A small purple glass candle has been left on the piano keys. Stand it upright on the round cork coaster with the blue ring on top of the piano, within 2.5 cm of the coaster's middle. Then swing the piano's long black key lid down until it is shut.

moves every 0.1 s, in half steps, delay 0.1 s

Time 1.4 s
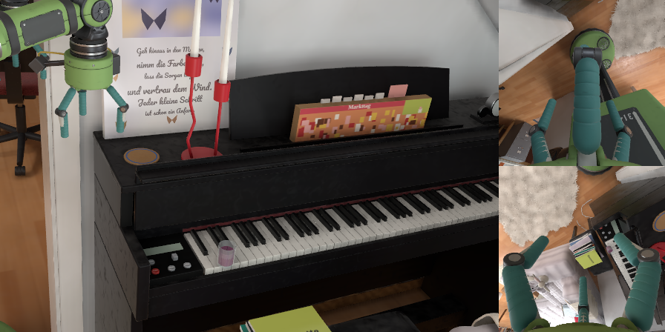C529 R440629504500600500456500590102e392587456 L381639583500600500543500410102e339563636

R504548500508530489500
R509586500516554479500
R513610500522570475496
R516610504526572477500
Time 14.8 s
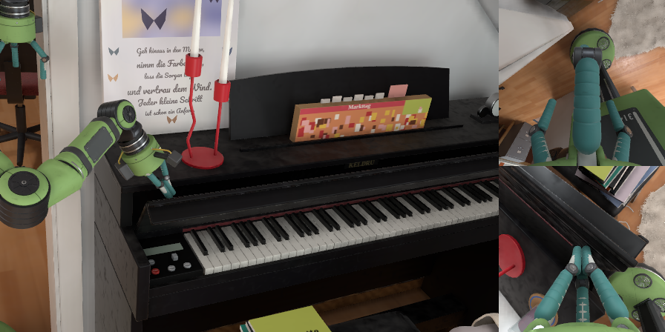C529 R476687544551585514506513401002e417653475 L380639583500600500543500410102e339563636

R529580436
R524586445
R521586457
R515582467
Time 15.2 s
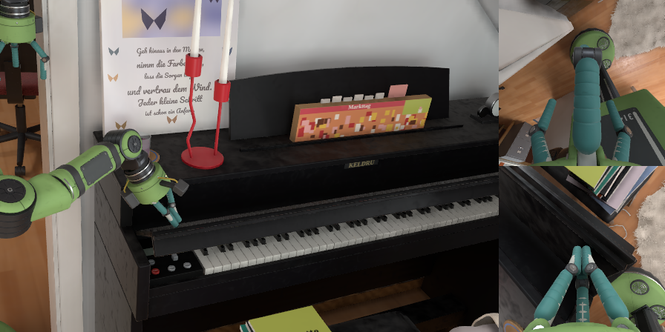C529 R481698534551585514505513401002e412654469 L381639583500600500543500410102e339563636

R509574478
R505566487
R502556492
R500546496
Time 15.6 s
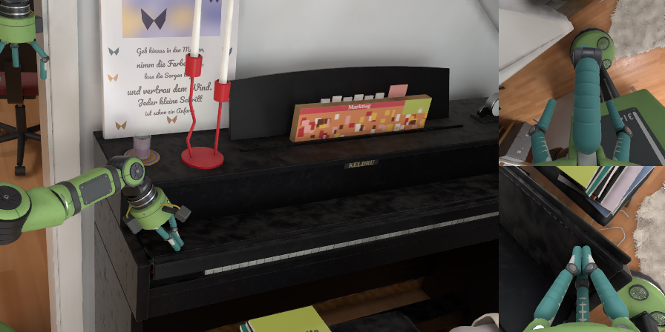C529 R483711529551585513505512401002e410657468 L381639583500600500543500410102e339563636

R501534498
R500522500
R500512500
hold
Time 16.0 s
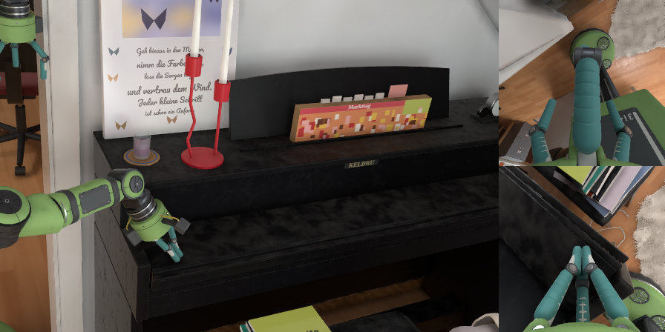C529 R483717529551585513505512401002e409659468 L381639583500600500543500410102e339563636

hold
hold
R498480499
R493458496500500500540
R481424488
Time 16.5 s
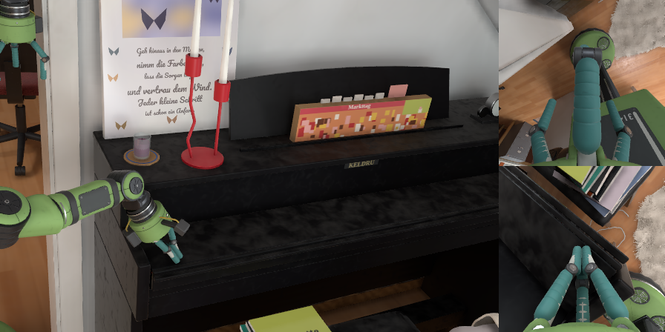C529 R483717529551585513505512401002e409659468 L381639583500600500543500410102e339563636

R465406477500500500540
R450398467500500500540
R442404460500500500540
R442418460500500500540
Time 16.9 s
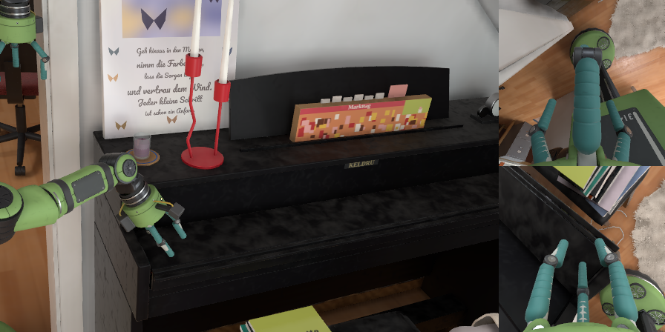C529 R479704526551585513505512401053e408653462 L381639583500600500543500410102e339563636

R451434465500500500539
R462452473
R474468482
hold
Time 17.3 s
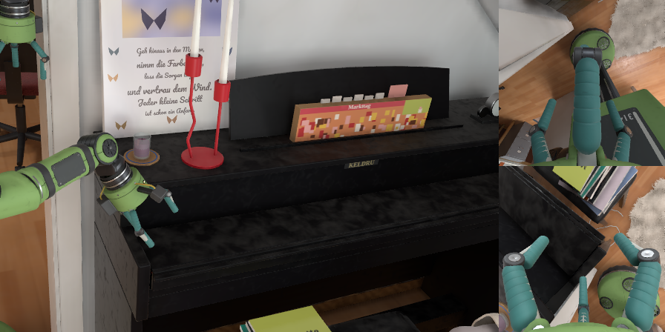C529 R471692520552584513505512401102e403643454 L381639583500600500543500410102e339563636

R493492496
hold
hold
hold
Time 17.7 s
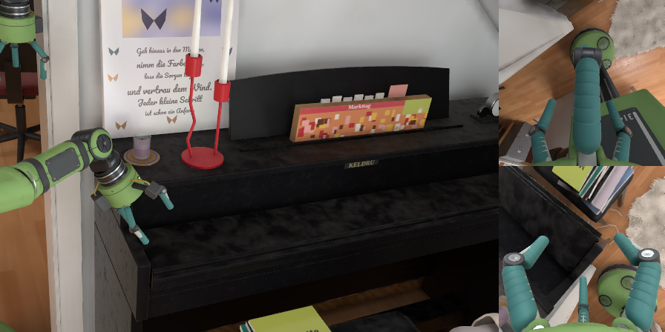C529 R469690519551585513505512401102e402641452 L381639583500600500543500410102e339563636

hold
hold
hold
hold
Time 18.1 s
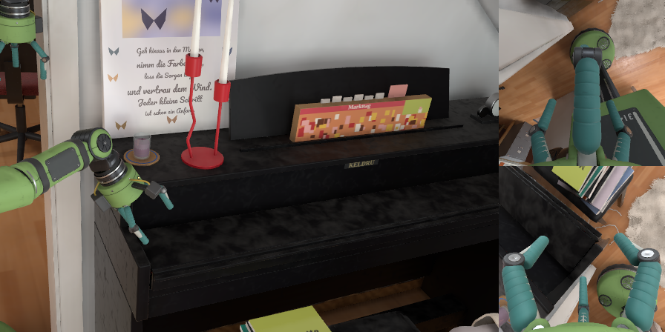C529 R469690519551585513505512401102e402641452 L381639583500600500543500410102e339563636

hold
hold
hold
hold
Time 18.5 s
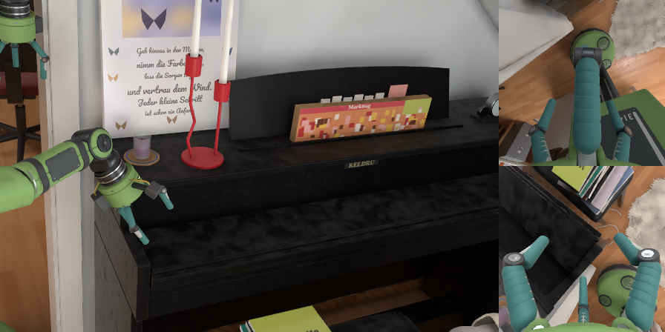C529 R469690519551585513505512401102e402641452 L381639583500600500543500410102e339563636

done
